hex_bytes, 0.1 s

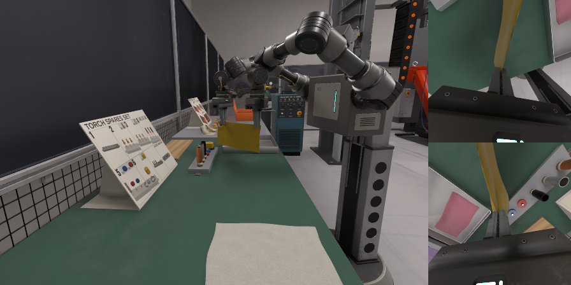R 43 163 1150, 1 100 -1, -69 0 -72, 2. L 185 162 1015, 0 100 0, 70 0 72, 2. Base. Camera 349, -1 23 97, 100 3 0

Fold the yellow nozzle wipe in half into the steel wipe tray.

800800800800800800F92800800800800800800FB67DD80173D
